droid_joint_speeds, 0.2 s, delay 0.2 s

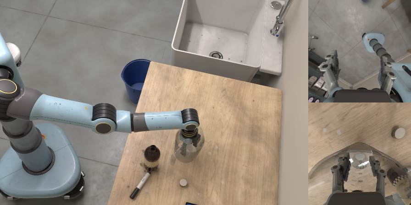R joints 62 31 28 9 -86 43, 587 -602 934, 5 -13 -99, -94 -34 0, 54. L joints 18 147 130 -33 73 -159, 268 331 1287, 0 0 -100, 0 -100 0, 104. Torso joints 497. Camera 80 -999 2307, 31 41 -85, 85 -53 5

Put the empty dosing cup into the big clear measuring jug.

[-0.05, 0.05, 0.47, 0.00, -0.38, 0.05, 0.48, 0.00, 0.00, 0.00, 0.00, 0.00, 0.00, 0.00, 0.000]
